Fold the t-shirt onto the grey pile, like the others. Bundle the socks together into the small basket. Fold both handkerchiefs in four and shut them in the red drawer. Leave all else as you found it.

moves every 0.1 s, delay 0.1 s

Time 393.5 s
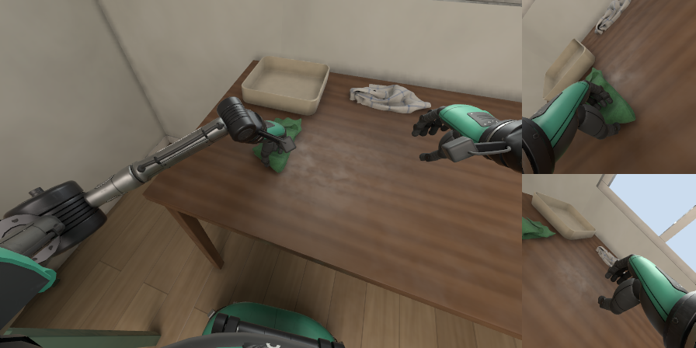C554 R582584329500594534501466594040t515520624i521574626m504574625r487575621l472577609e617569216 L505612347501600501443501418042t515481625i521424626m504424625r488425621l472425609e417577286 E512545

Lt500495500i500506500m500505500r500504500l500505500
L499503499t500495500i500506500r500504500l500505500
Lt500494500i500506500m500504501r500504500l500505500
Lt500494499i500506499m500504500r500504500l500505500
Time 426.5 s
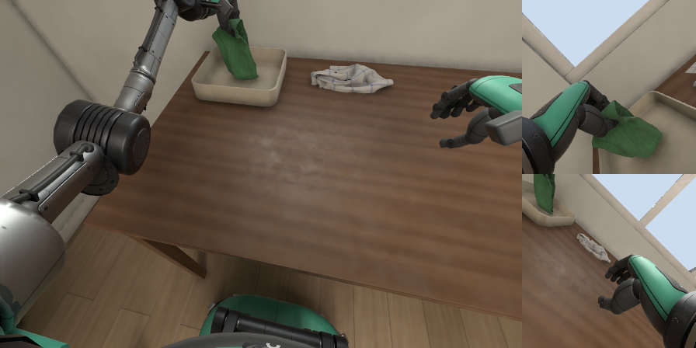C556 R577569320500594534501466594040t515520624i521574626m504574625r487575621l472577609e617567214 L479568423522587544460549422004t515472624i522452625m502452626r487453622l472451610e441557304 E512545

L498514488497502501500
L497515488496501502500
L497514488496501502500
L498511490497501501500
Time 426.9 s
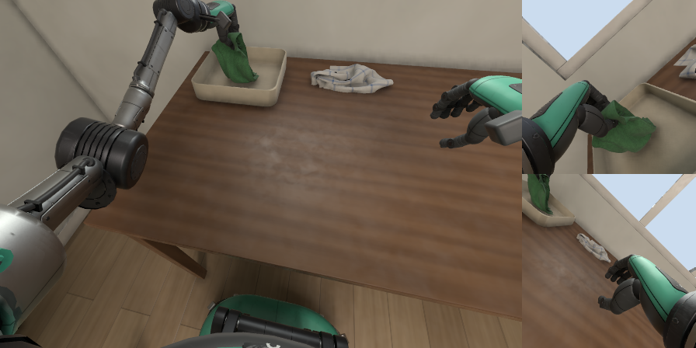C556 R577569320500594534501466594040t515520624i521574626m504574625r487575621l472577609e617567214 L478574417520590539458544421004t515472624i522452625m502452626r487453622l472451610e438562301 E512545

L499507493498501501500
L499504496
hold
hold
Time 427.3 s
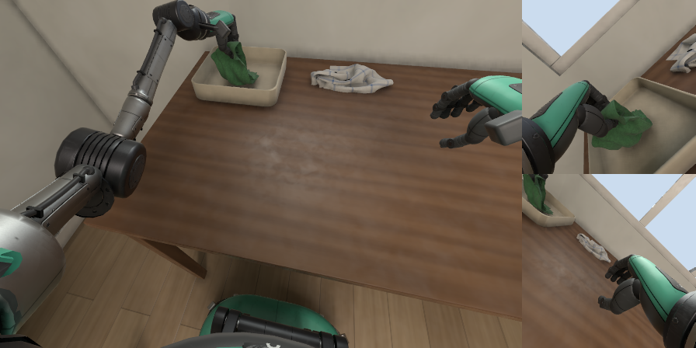C556 R577569320500594534501466594040t515520624i521574626m504574625r487575621l472577609e617567214 L477578414519591536456541420004t515472624i522452625m502452626r487453622l472451610e436565300 E512545

hold
L500499500
hold
L500501500
L500505500
L501509501499500500500
L501512502
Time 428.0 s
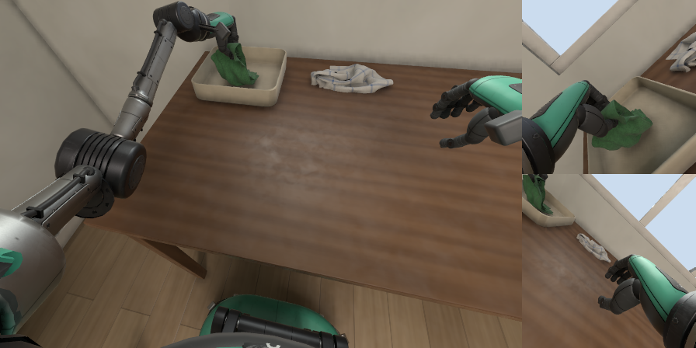C556 R577569320500594534501466594040t515520624i521574626m504574625r487575621l472577609e617567214 L477579414519591536456541420004t515472624i522452625m502452626r487453622l472451610e436565300 E512545

L502513503499500500500
L502514503
L502513505499500500500
L502513506
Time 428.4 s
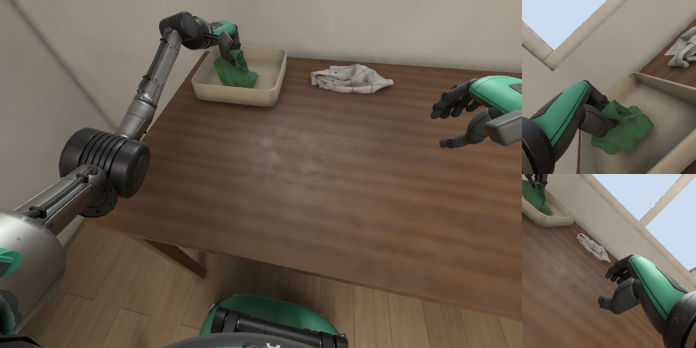C556 R577569320500594534501466594040t515520624i521574626m504574625r487575621l472577609e617567214 L478585415519592535456540419004t515472624i522452625m502452626r487453622l472451610e438565300 E512545

L503511508
L505510510
L505509510
L503506508
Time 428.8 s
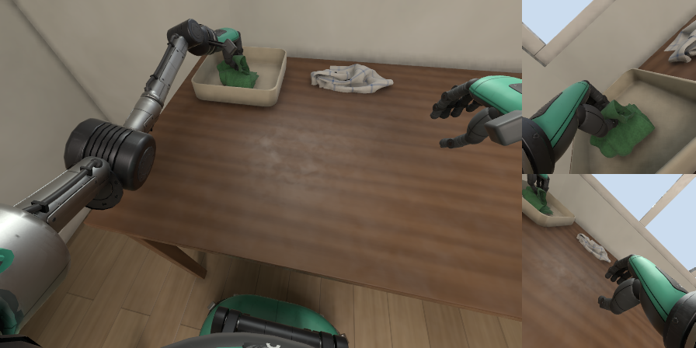C556 R577569320500594534501466594040t515520624i521574626m504574625r487575621l472577609e617567214 L479590419520592534456539419004t515472624i522452625m502452626r487453622l472451610e442561302 E512545

L502503505
hold
hold
L500500500
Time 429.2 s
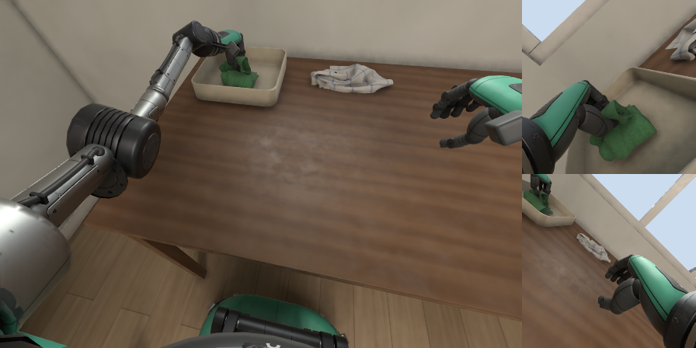C556 R577569320500594534501466594040t515520624i521574626m504574625r487575621l472577609e617567214 L480592421519592534456539419004t515472624i522452625m502452626r487453622l472451610e444557304 E512545

hold
hold
hold
L502501501501499500500
L504503502501498500500
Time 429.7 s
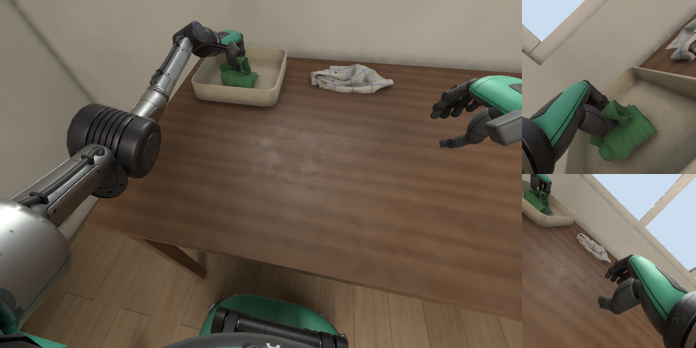C556 R577569320500594534501466594040t515520624i521574626m504574625r487575621l472577609e617567214 L480592421519592534456539419004t515472624i522452625m502452626r487453622l472451610e445557304 E512545

L505505503501497500500
L504505503501497500500
L502503501
L501500500
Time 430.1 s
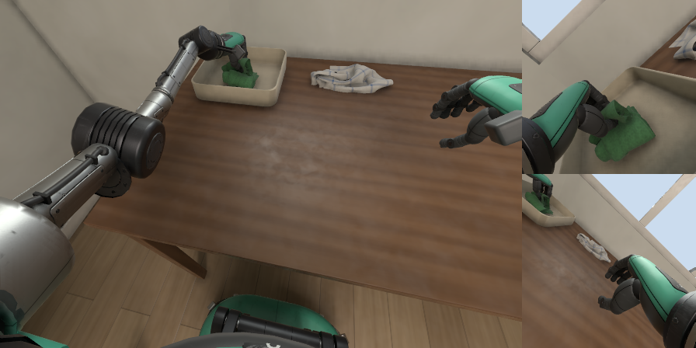C556 R577569320500594534501466594040t515520624i521574626m504574625r487575621l472577609e617567214 L482594423518592536459540418004t515472624i522452625m502452626r487453622l472451610e446557304 E512545

hold
hold
Lt502475491i497512494m502506496r500497500l500497500
Lt501490497i499495500m501493499r500492500l498488501
Lt500506500i500479502m501474502r499477501l498475501
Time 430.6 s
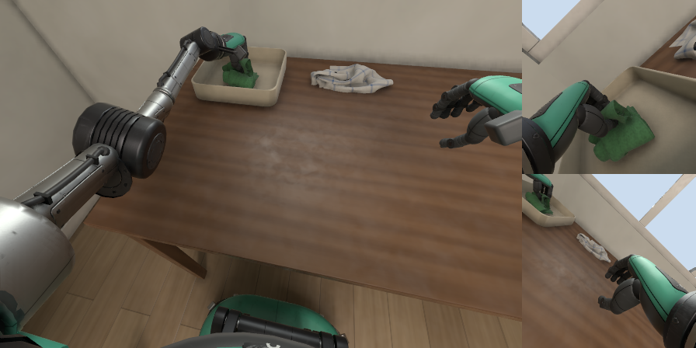C556 R577569320500594534501466594040t515520624i521574626m504574625r487575621l472577609e617567214 L482594423518591536459540418005t515472624i525453625m502451626r487451622l472450610e447557304 E512545

Lt500513501i496472501m501474500r500477501l500477500
Lt500517501i497475499m502480499r501484500l502482499
Lt500510501i498486499m501491498r501490499l502491499
Li499496499r500493499l501495499
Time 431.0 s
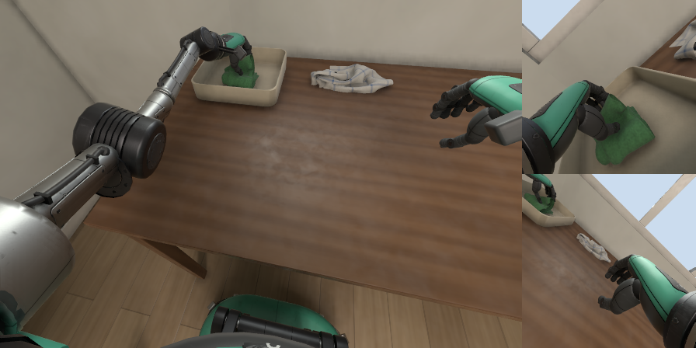C556 R577569320500594534501466594040t515520624i521574626m504574625r487575621l472577609e617567214 L482594423518591536459540418044t515483624i521424625m504424626r487428622l472423610e447557304 E512545

Lt500501500
Li500501500
hold
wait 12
L500492499
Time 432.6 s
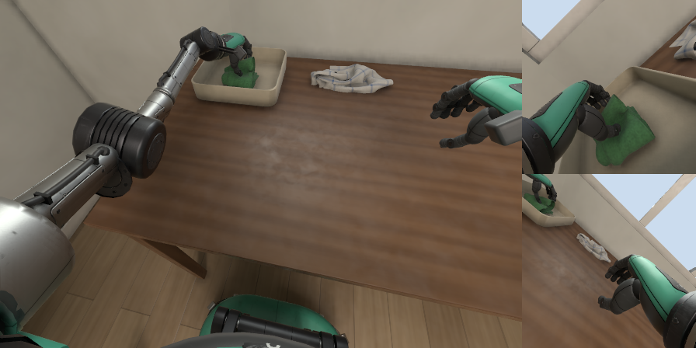C556 R577569320500594534501466594040t515520624i521574626m504574625r487575621l472577609e617567214 L482594423518591536459540418047t515484624i521422625m504422625r487422622l472420609e447557304 E512545

L500484498
L499476496
L499472495t500499500
L499472493
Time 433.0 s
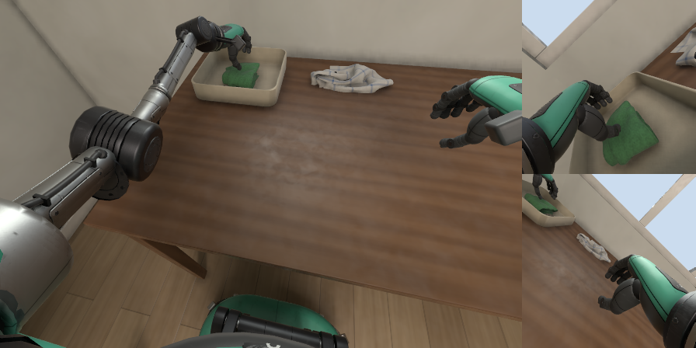C556 R577569320500594534501466594040t515520624i521574626m504574625r487575621l472577609e617567214 L482587421518591536459540418048t515485624i521422625m504422625r487422622l472420609e445558304 E512545

L500475492
L502479490
L506481489500499500500
L511483486501498500500
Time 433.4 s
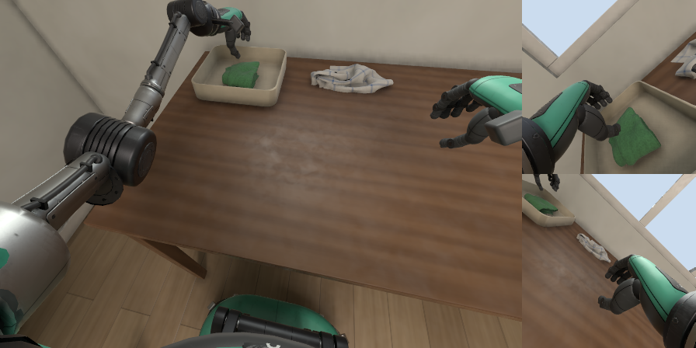C556 R577569320500594534501466594040t515520624i521574626m504574625r487575621l472577609e617567214 L483576418518591536460541418047t515484624i521422625m504422625r487422622l472420609e442560303 E512545

L515484484
L520486481500499500500
L523487479499499500500e502506496
L527489477499499500500e503507496
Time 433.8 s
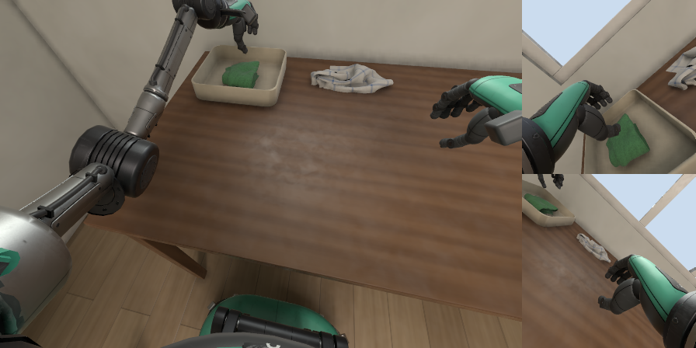C556 R577569320500594534501466594040t515520624i521574626m504574625r487575621l472577609e617567214 L490570410517591538462541417047t515484624i521422625m504422625r487422622l472420609e441565300 E512545

L528492477500499500500
L525496480500499500500
L518497485500499500500
L509499492
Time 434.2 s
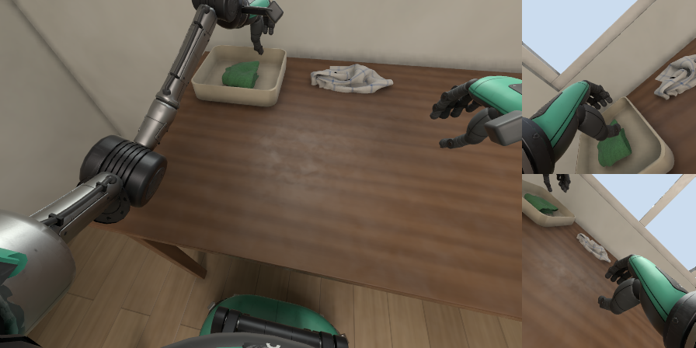C556 R577569320500594534501466594040t515520624i521574626m504574625r487575621l472577609e617567214 L501567402516591538463541417047t515484624i521422625m504422625r487422622l472420609e443568298 E512545

L503499497
hold
L500500500
hold
L499499500
L497499500 B500498499
